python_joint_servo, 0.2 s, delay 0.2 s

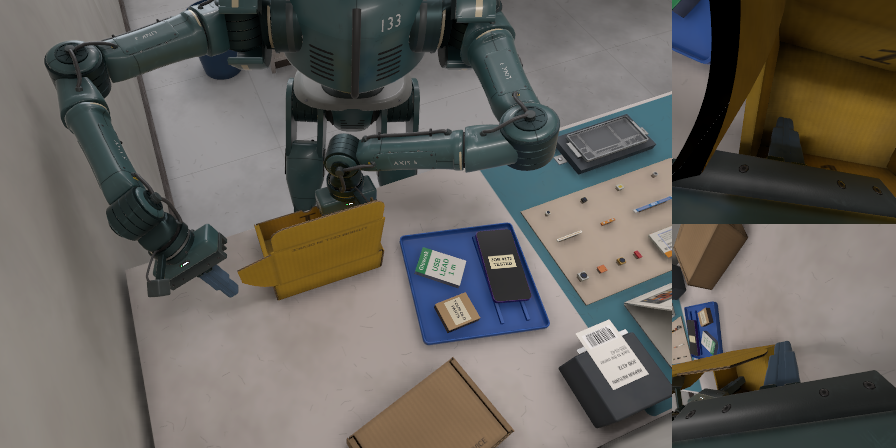R joints 103 54 -107 89 -60 58 10, 543 -214 119, 19 51 -84, 32 -84 -44, 0. L joints 93 11 -104 109 82 -80 120, 361 -11 16, 12 4 -99, 35 -94 0, 0. Torso joints 307. Base. Camera 864 -18 865, -52 -2 -86, -2 100 -1
right.servo_j([1.803, 0.936, -1.872, 1.545, -1.040, 1.021, 0.172])
right.gripper.move(0.000)
left.servo_j([1.625, 0.196, -1.821, 1.908, 1.430, -1.389, 2.086])
left.gripper.move(0.000)
torso.move(0.307)
base.move(0.000, 0.000, 0.000)

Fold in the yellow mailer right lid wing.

right.servo_j([1.709, 0.891, -1.784, 1.425, -0.840, 1.083, 0.083])
left.servo_j([1.601, 0.189, -1.848, 1.895, 1.401, -1.366, 2.091])
torso.move(0.306)
